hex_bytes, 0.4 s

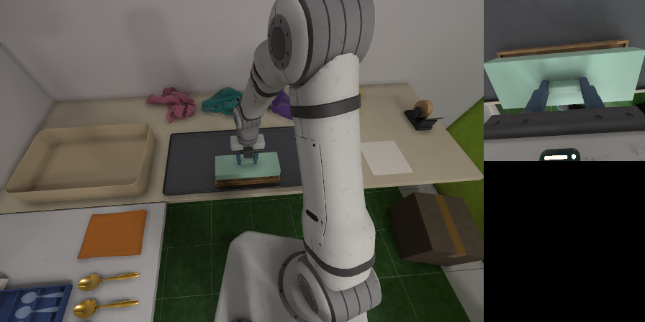R 20 664 447, 1 100 -2, 100 -1 8, 49. Camera 1559, 0 83 56, 100 0 0

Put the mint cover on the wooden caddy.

8068098777E079A806A58
